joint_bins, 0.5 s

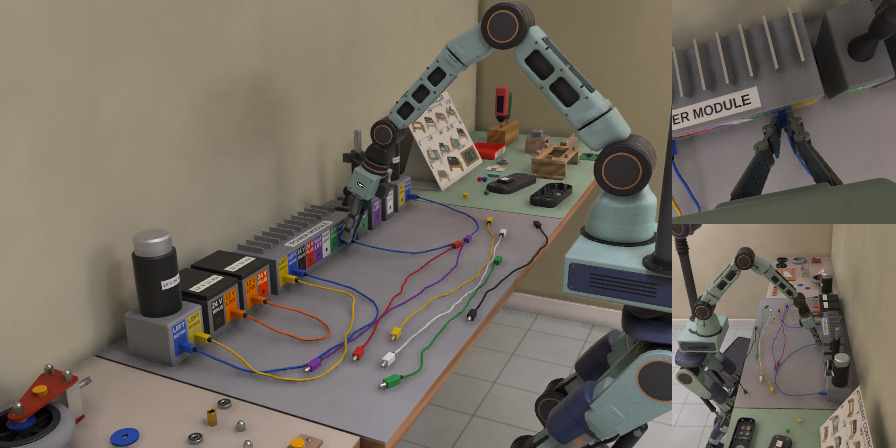R joints -2 37 1 100 -3 21 5, 644 28 55, 38 1 -93, 1 -100 0, 12. Torso joints 307. Base. Camera -190 1489 661, 48 -81 -33, -86 -50 -3

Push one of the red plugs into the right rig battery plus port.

137 117 138 134 128 132 115 47 128 128 128 128
